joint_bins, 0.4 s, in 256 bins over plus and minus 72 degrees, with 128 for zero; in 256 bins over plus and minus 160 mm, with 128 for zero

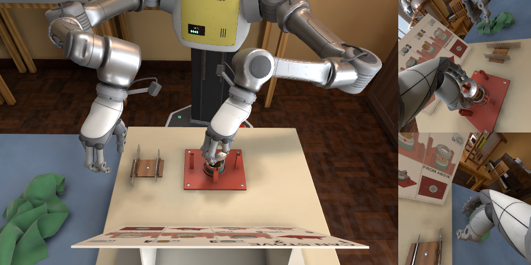R joints 86 38 -56 67 -127 87 -123, 785 -103 131, 0 0 -100, 97 -26 0, 45, tips 14 20 134, 25 81 135, 7 82 135, -11 43 71. L joints 67 54 -54 116 58 -76 51, 672 133 94, 0 0 -100, -93 38 0, 48, tips 13 -18 134, 26 -83 135, 6 -82 135, -11 -46 60. Torso joints 573. Camera 1151 177 667, -67 -13 -73, -21 98 2

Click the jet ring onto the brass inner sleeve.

128 129 128 127 129 127 126 112 128 128 128 128 128 128 128 128 128 128 128 128 127 126 127 129 124 126 133 82 128 128 128 128 128 128 128 128 128 128 128 128 128
